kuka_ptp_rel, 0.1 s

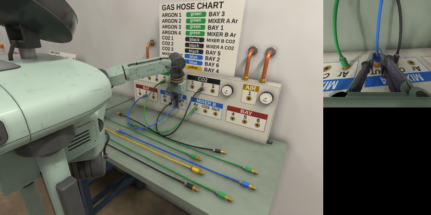R joints -50 110 83 86 -98 -92 -37, 819 61 100, 21 9 -97, 0 100 9, 15. Torso joints 551. Base. Camera -8 -458 519, 73 55 -41, 60 -80 -1

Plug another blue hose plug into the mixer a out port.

PTP_REL {A1 0.36, A2 -0.06, A3 0.10, A4 -0.63, A5 0.12, A6 -0.04, A7 0.29}
GRIP(0.0)
